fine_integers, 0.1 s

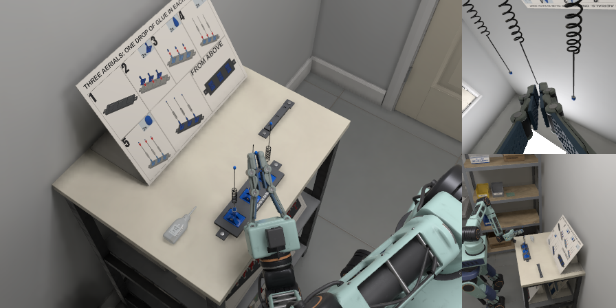R 391 71 212, 62 -56 55, 66 75 1, 5. Base. Camera 111 557 1084, 32 -45 -83, -82 -57 0
39122,7050,21178,3656,9417,-6623,457,0,0,0

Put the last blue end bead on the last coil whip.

39433,6779,21278,3627,9425,-6698,0,-2,-6,0
